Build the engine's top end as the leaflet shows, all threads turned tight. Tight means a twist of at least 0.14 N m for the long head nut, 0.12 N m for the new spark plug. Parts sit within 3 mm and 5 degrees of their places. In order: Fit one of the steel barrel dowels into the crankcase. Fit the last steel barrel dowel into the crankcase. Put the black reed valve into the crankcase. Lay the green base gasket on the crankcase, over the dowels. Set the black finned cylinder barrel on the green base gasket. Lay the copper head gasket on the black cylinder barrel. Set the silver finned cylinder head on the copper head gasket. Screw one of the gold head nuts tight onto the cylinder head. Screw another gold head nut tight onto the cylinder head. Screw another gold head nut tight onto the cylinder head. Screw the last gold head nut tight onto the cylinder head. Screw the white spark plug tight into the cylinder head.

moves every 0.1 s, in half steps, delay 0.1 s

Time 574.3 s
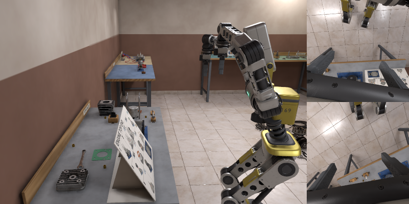C519 R583580621500600500474500403110e643541658 L588564556500600500474500403110e596531488

hold
R500496500 L500496500
R500488500e500488500 L500488500e500488500
R500476500e500474500 L500476500e500474500
R500464500e500462500 L500464500e500462500
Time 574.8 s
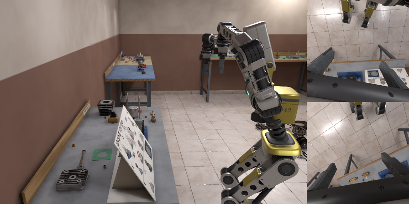C519 R583578621500600500474500403110e643540657 L588562556500600500474500404110e596530488

R500454500e499458498 L500454500e501458502
R500446500e499456498 L500446500e501456504
R500452500e499456498 L500452500e501458502
R500458500e500458500 L500458500e500458500
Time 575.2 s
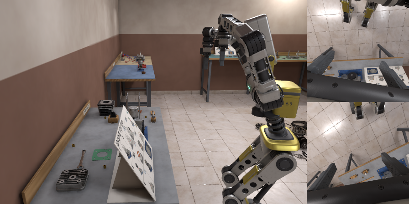C519 R583568621500600500474500403110e643531657 L588552556500600500474500403110e596521488

R500460500e500458500 L500460500e500458500
R500458500e500458500 L500458500e500458500
R500458500e500458500 L500458500e500458500
R500458500e500458500 L500458500e500458500
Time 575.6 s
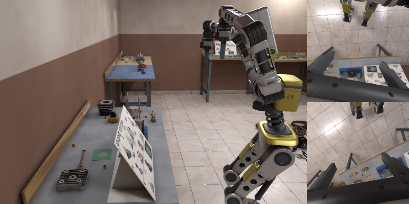C519 R583559621500600500474500403110e643522657 L588543556500600500474500403110e596512488

R500458500e500458500 L500458500e500458500
R500460500e500458500 L500460500e500458500
R500460500e500458500 L500460500e500458500
R500460500e500458500 L500460500e500458500
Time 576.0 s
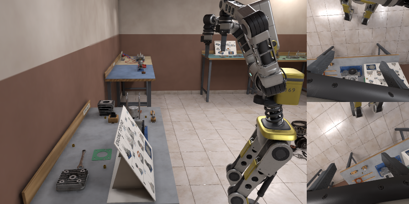C519 R583550621500600500474500403110e643513657 L588534556500600500474500403110e596503488

R500458500e500460500 L500458500e500458500
R500460500e501460502 L500460500e499460498
R500466500e501460502 L500464500e498460499
R500474500e501464504 L500474500e497462497
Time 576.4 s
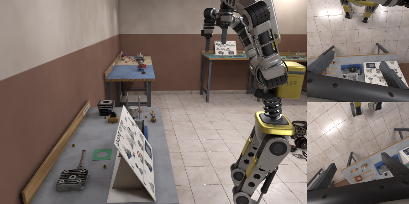C519 R583542621500600500474500403110e643504657 L588525556500600500474500403110e596494488

R500486500e501478504 L500486500e499478496
hold
hold
hold
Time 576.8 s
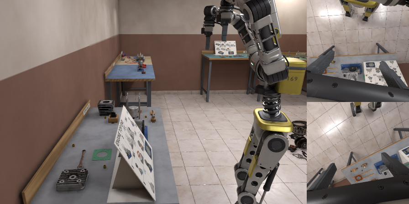C519 R583539621500600500474500403110e643499658 L588523556500600500474500403110e596489488

hold
B501500501
L500500500 B506500507
B514500518
B525501530
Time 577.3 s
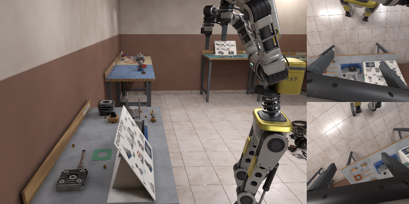C519 R582539620500600500475500403110e642500658 L587523556500600500475500403110e595489488

B535501542
B543502552
R496500499 B550503561
R497500496 L500500498 B556504568
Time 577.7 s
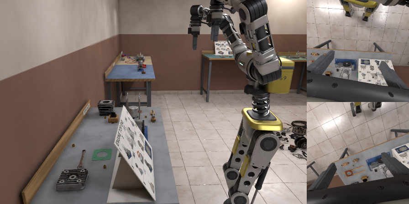C519 R558539613500600500488500401110e617499658 L571523550500600500488500401110e590489484

L498500496 B560504574
B562504578
B564505579
B564505578
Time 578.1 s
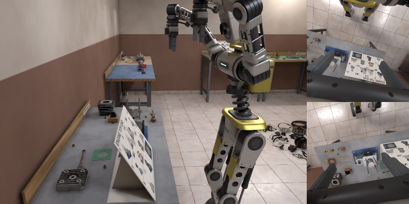C519 R521539593500600500510500401110e570499650 L548523534500600500510500401110e582489475

B561504576
B557504572
B552503565
B546503557
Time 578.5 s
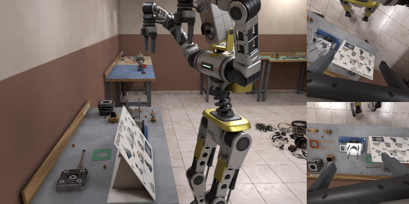C519 R490539565500600500532500405110e524499632 L529523515500600500532500405110e575489463

B539502547
B530501537
R503498503 B520500525
B510500513
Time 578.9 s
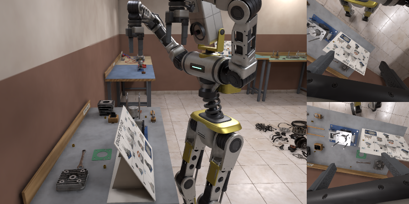C519 R474539546500600500544500410110e497499615 L520523501500600500544500410110e572489455

B502500508
L503498504 B496500518
B492500535
B490500551
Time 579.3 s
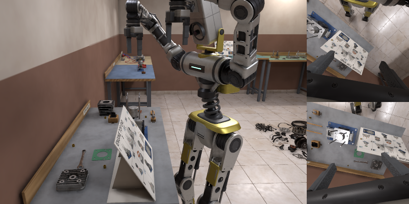C519 R474539542500600500548500412110e492499611 L522523499500600500548500412110e574489455

L502500497 B489499561
R501500498 B488499566
B488499566
B489499560
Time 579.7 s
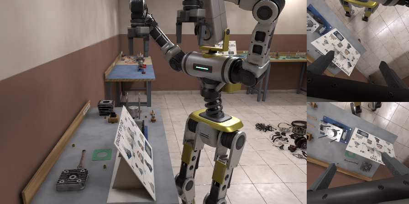C519 R480539526500600500563500423110e486499598 L535523492500600500563500423110e593489458

B491499548
B494500532
B497500514
R497500503 L497500500
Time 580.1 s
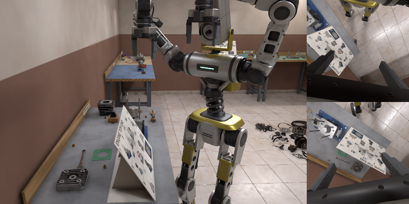C519 R487539516500600500573500431110e482499587 L545523490500600500573500431110e609489464

hold
R499500501
hold
hold
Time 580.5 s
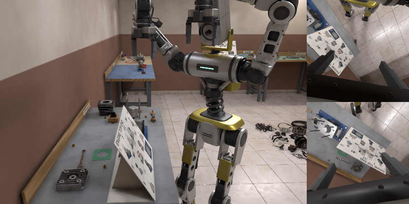C519 R486539517500600500573500431110e482500587 L545523490500600500572500431110e609489464

hold
hold
R494522525500504500500e478524523 L513522479
R487546551500510500500e468546550 L527546455
R472564563497510503500e466560568 L534562443
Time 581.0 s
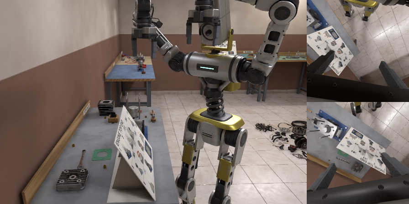C519 R486541518500600500572500430110e481501589 L546524488500600500572500431110e610490463

R460572565496508504500e463576571 L537570437
R450576564496508504500 L540572435
R443578562496506507500 L540574432
R440576559496506507500e483594566 L540572429499500501500e553552460
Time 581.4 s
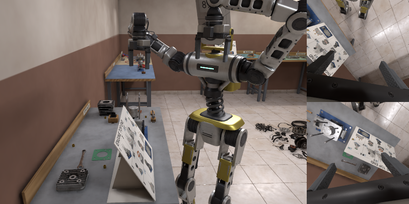C519 R478555532498600497567499426110e473517604 L554539475500600500572500431110e621498452

R442574558496506507500 L541570427e556554466
R439572558494508508500 L544564428e555556470
R439572561494510508500 L546562426e553560474
R440572562496512507500 L547560428e551562479
